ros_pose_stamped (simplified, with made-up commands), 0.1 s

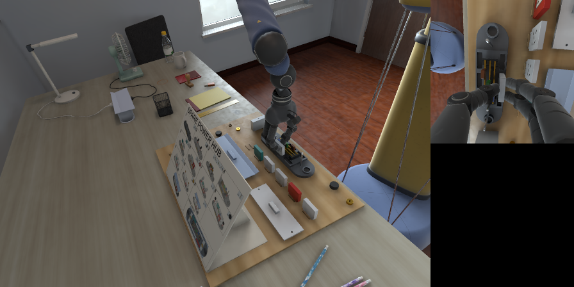R 633 -261 81, 1 0 -100, 97 -24 1, 7, tips 0 -15 176, 15 14 178, -15 14 178. Camera 1191 188 707, -41 -64 -65, -77 62 -13
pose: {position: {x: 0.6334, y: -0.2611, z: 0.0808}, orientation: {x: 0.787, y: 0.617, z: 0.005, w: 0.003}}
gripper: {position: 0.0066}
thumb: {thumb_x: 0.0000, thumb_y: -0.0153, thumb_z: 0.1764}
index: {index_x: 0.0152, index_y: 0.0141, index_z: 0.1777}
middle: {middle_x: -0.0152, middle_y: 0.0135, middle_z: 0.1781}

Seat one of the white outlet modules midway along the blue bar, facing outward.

pose: {position: {x: 0.6329, y: -0.2614, z: 0.0778}, orientation: {x: 0.787, y: 0.617, z: 0.005, w: 0.003}}
gripper: {position: 0.0000}
thumb: {thumb_x: 0.0000, thumb_y: -0.0008, thumb_z: 0.1702}
index: {index_x: 0.0152, index_y: 0.0038, index_z: 0.1734}
middle: {middle_x: -0.0152, middle_y: 0.0021, middle_z: 0.1737}
